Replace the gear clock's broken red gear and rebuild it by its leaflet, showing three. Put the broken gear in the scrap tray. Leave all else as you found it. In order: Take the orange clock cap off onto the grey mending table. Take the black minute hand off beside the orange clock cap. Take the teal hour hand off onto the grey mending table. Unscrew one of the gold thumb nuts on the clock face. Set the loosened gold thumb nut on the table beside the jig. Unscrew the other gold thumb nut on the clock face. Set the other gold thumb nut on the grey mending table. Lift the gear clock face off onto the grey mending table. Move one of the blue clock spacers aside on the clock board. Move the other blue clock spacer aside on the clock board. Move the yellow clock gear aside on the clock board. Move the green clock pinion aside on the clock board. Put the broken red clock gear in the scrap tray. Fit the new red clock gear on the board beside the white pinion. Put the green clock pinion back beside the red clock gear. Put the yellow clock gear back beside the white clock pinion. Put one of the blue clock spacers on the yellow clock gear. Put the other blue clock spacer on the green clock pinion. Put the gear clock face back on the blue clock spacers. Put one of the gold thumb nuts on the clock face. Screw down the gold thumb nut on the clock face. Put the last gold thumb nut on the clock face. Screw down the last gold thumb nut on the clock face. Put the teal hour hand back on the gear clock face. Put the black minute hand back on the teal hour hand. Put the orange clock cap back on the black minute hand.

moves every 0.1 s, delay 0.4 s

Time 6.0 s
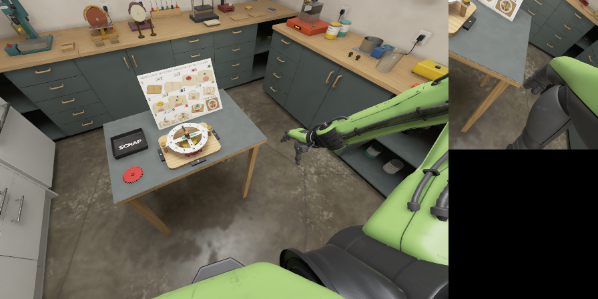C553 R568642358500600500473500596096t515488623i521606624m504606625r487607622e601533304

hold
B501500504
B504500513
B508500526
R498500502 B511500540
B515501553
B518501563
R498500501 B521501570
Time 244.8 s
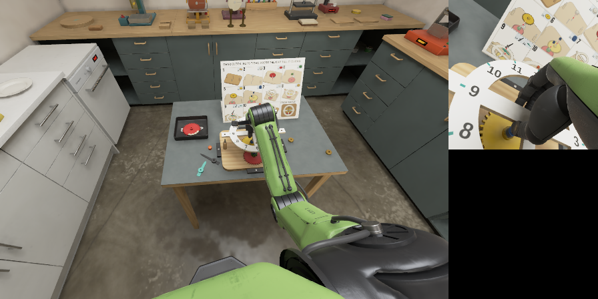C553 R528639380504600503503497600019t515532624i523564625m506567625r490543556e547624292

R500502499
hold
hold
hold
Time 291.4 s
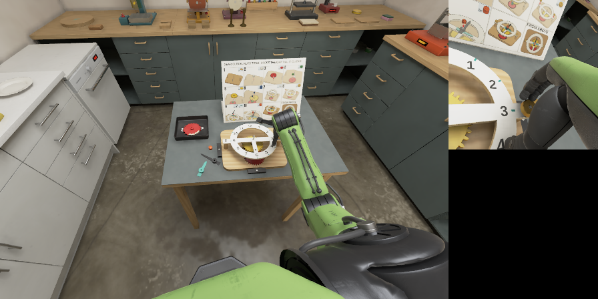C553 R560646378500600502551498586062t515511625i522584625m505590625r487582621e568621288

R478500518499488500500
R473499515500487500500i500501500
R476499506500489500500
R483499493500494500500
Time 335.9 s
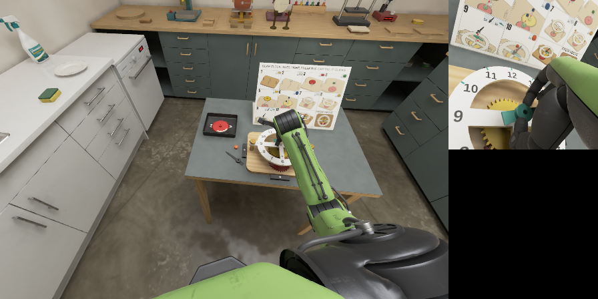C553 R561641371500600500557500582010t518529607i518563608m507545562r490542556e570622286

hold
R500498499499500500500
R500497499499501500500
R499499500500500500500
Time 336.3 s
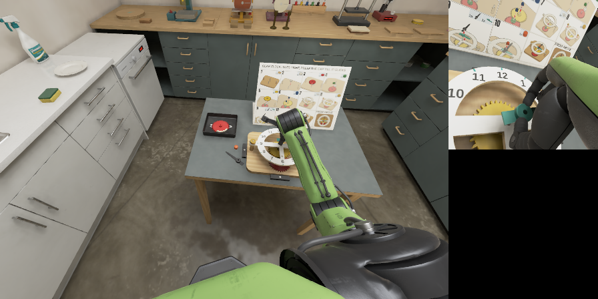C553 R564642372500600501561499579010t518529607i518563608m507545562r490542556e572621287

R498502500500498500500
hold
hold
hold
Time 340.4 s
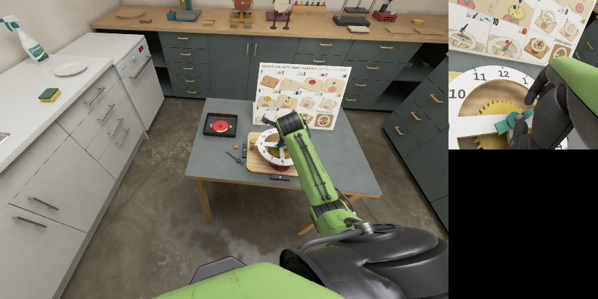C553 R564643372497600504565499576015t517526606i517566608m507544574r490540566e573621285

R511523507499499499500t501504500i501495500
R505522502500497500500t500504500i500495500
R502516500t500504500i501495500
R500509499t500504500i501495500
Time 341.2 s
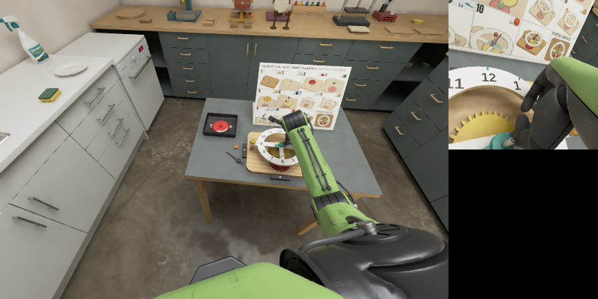C553 R574651379500600500568500574000t518534607i519554608m507544574r490540566e573618289

Rt500505500
Rt500505500
R499499500t500502498i500497498m500499499
Rt500502498m500500497r500500498
Rr500500497
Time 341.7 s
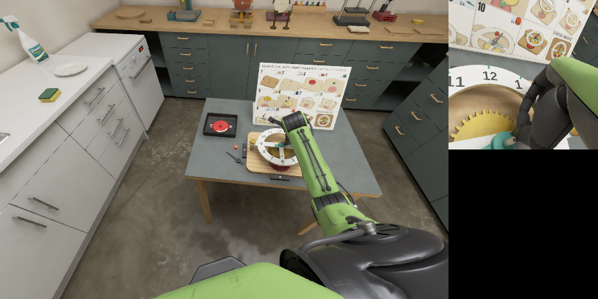C553 R574651379500600500567500574000t518539607i520552608m507544574r490540566e573619289

R500500500m500500497
Rm500500497r500500497
R501500498500501500500r500501498
R502500495500502500500r500501498
R503500491500503500500
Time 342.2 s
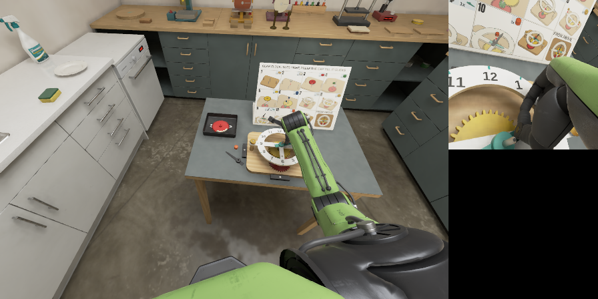C553 R573651379500600500567500574000t517540607i519551608m507544572r490540564e573619289

R503500490500503500500t501502499
R503498493500503500500
R502495499
R500490502500502500500t500501499i501498499m500500499
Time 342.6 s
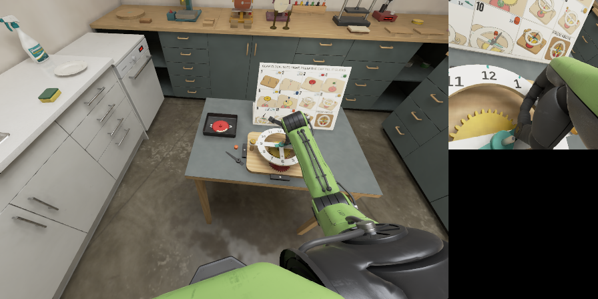C553 R574651378500600500568500573000t517540607i519551608m507544569r490541561e574619289

R499484502500502500500
R500481501500503500500
R500483500500503500500
R500488499
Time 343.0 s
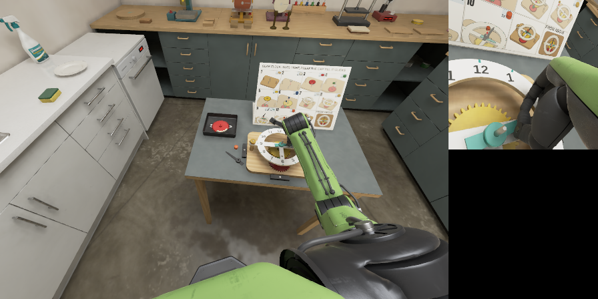C553 R575650375500600500571500570000t518540607i519551608m507544569r490541561e575619287

R500494500500501500500
hold
hold
hold
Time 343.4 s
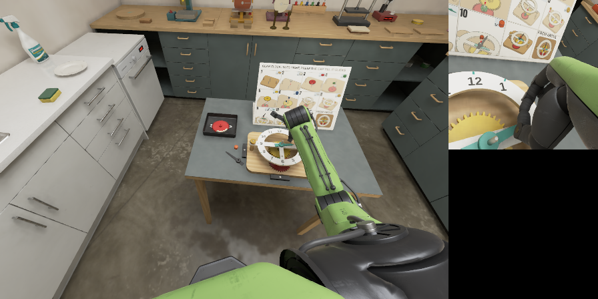C553 R575644376500600500574500568000t518539606i520551608m507544568r490541561e575617290

hold
R498500503500498500500
R497502506500497500500
R497511507500496500500
R498521505500495500500
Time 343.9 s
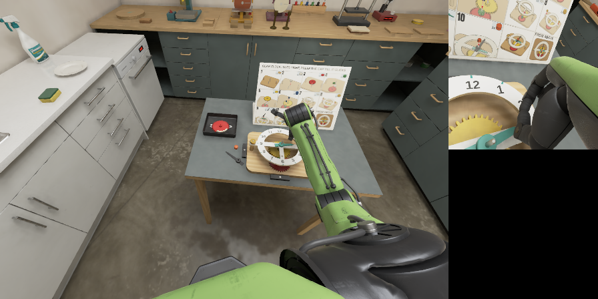C553 R575642376500600500574500567000t518539606i520551608m507544568r490541561e575617290

R499522502500495500500
R500517500
R500509500500498500500
hold
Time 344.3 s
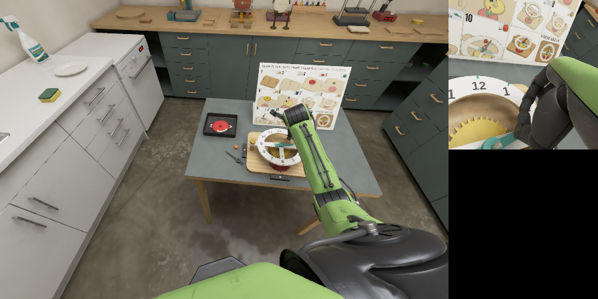C553 R574645378500600500571500570000t518539606i520551608m507544568r490541561e574617291

hold
hold
R501500496501501500500
R501500492501502500500
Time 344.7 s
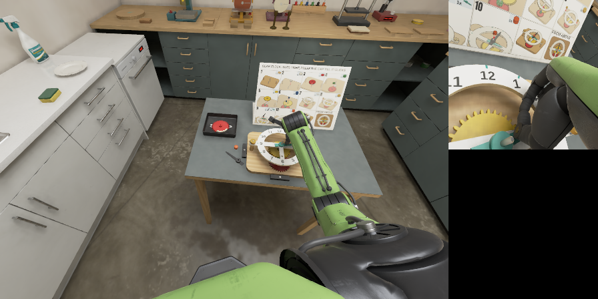C553 R574651378500600500568500573000t518539606i520551608m507544568r490541561e574619289

R502500491500503500500
R502499492500503500500
R501496497
R500492501500501500500
R500486503499502500500
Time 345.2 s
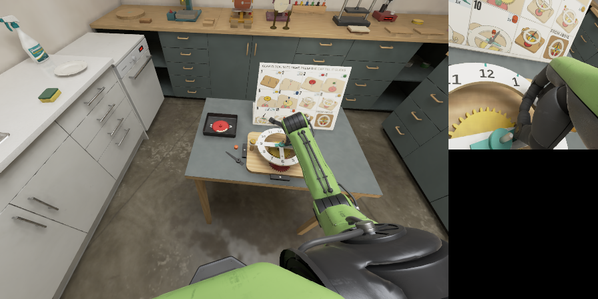C553 R574651377500600500569500573000t518539606i520551608m507544568r490541561e575619287

R500482501499503500500
R500482500500503500500
R500485499500503500500
R500491500
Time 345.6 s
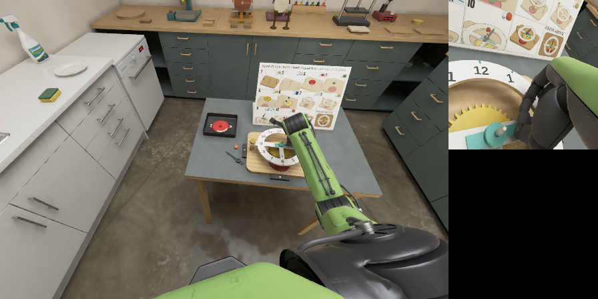C553 R575650375500600500571500571000t518539606i520551608m507544568r490541561e575619287

hold
hold
hold
hold
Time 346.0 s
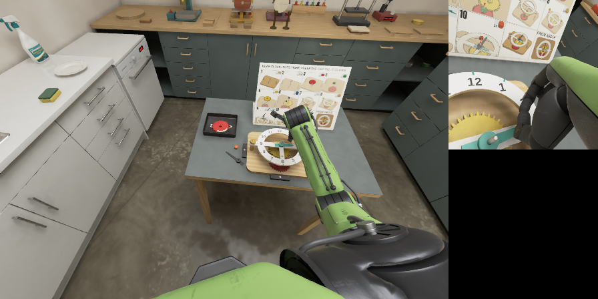C553 R575643375500600500574500568000t518539606i520551608m507544568r490541561e576617290

R499501503500499500500
R499503505500498500500
R499512505500496500500
R499520503500495500500
R499522501500496500500
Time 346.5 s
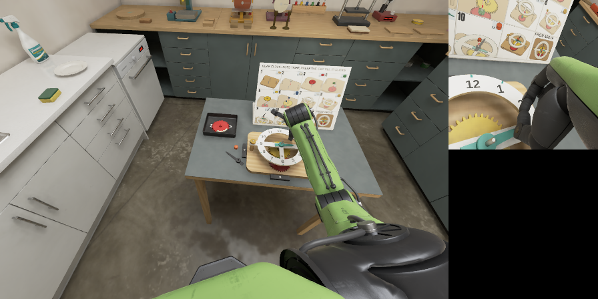C553 R575642376500600500574500567000t518539606i520551608m507544568r490541561e575617290

R500516500501497500500
R500508500
hold
hold
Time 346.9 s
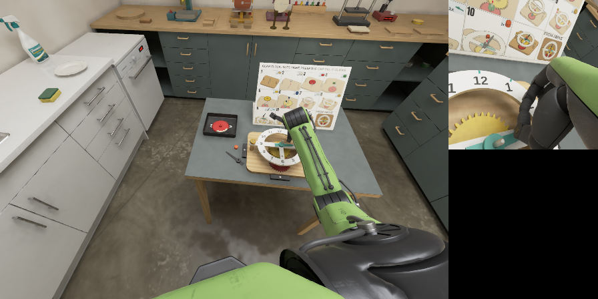C553 R574648377500600499570500571000t518539606i520551608m507544568r490541561e574618290

R500500494500502500500
R500500490
R501497493500502500500
R501492500500502500500t500502499
R500487503500503500500
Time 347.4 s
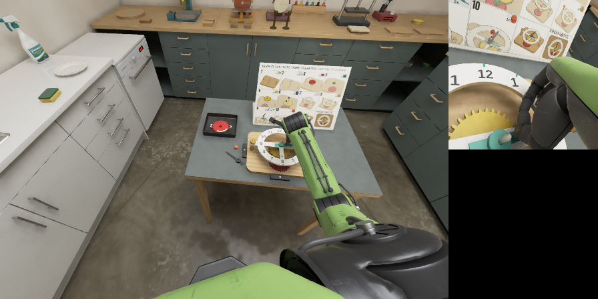C553 R574651377500600500569500572000t518539606i520551608m507544568r490541561e574619288

R499482502500503500500
R500482500500503500500
R500485499
R500491500500501500500
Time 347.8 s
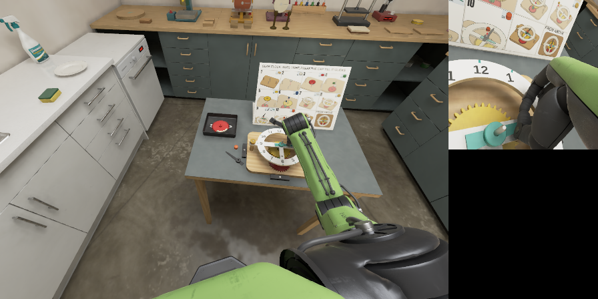C553 R575650375500600500571500570000t517539606i520551608m507544568r490541561e575619287

hold
hold
hold
R499501501499499500500
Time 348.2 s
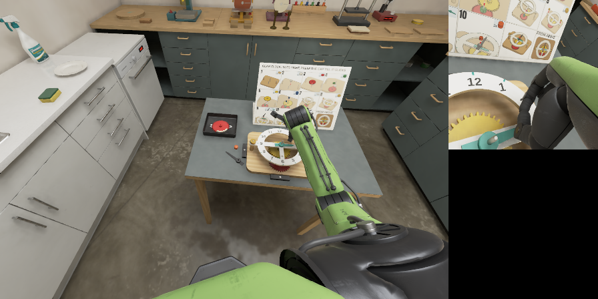C553 R575643375500600501574500568000t517539606i520551608m507544568r490541561e576617290

R499504503500498500500
R499513503500497500500
R499521502500496500500
R499521500500496500500
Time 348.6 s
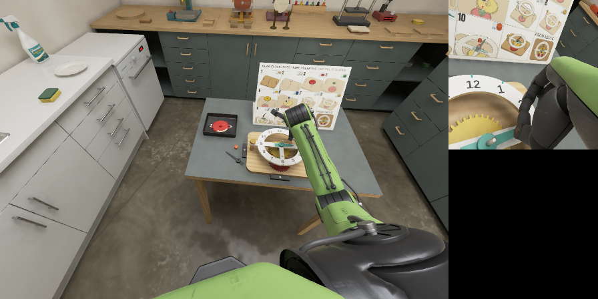C553 R575642376500600500574500567000t517539606i520551608m507544568r490541561e576617290

R500516500500497500500
R500508500
hold
hold
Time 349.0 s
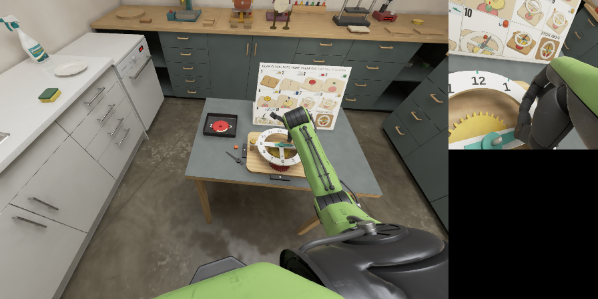C553 R574647377500600500571500570000t517539606i520551608m507544568r490541561e575618289

R500500497
R500500495500501500500
R500499494500502500500
R500498494
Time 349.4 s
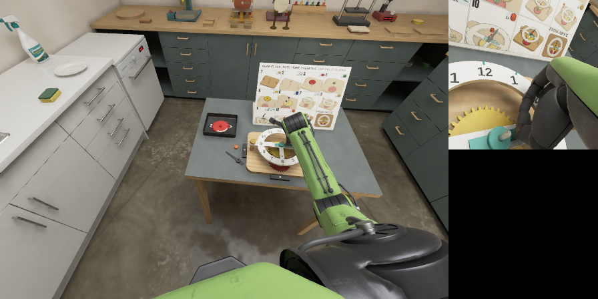C553 R574651377500600500569500572000t517539606i520551608m507544568r490541561e574619288

R500496497500501500500
R501493501500502500500
R500487503500503500500
R500482501500503500500
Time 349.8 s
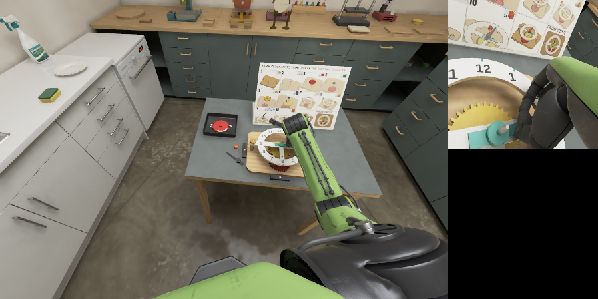C553 R574651375500600500570500571000t517539606i520551608m507544568r490541561e575619287

R499481500500503500500
R500485500
R500492500500501500500
hold
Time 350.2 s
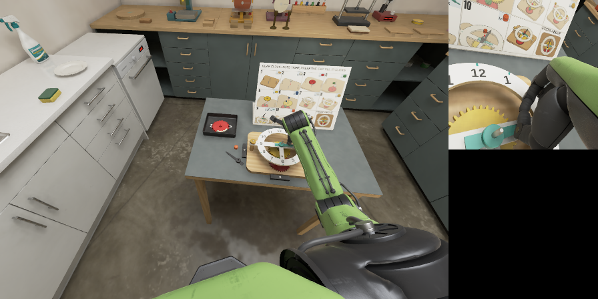C553 R575647375500600500573500569000t517539606i520551608m507544568r490541561e575618287

hold
hold
R495499498500498500500t500500499i500500499m500500501
R489498497500496500500t500492501i499510501m500500503r500499502
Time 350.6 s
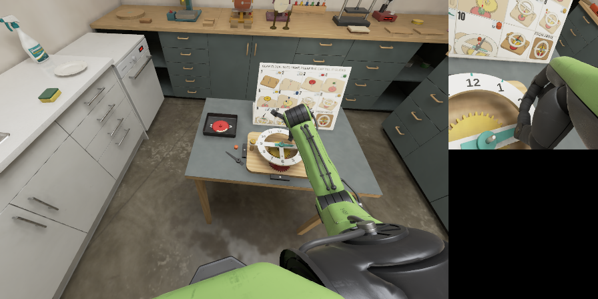C553 R575642375500600500574500567000t517539606i520551608m507544568r490541561e576617290

R482497496500492500500t499485501i498519501m499500505r500499505
R476496495500489500500t499483500i496520500m499500505r500499505
R470497493500486500500t499487500i497513499
R465499492500484500500t500494499
R463502492500483500500
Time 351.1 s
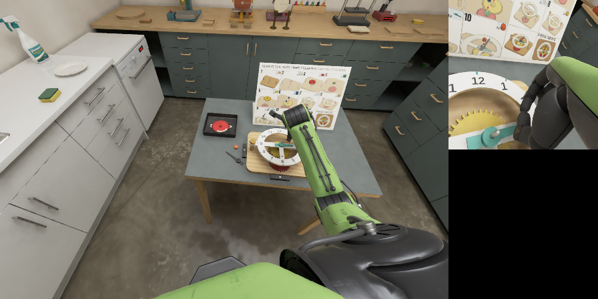C553 R572642374500600500572500570000t517536607i520556608m507544570r490541562e575618289

R463503492499483500500
R464504492499483500500
R463505492500483500500
R463505492500483501500
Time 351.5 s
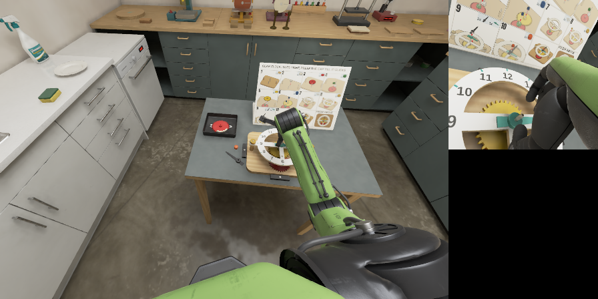C553 R559641371500600501556499583023t516521606i516573608m506544574r490540566e571621287

R462505492500483501500
R462507492500483500500
R462510491500482500500
R463516491500483500500
